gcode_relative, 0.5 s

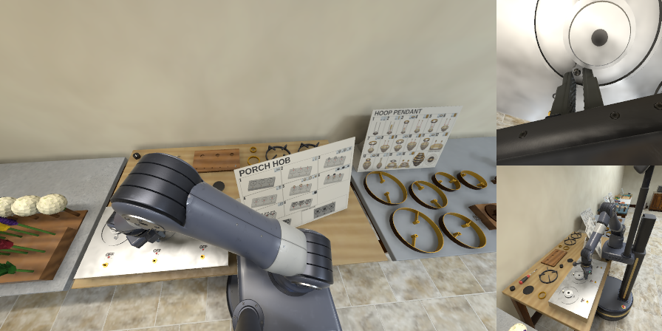R 205 485 79, 0 -1 -100, 68 -73 0, 12. Base. Camera 13 149 778, 59 -5 -81, -9 -100 0

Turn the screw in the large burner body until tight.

G91 G1 X-1.8 Y6.0 Z0.3 A0.2 B-0.6 C-57.8 S8.3
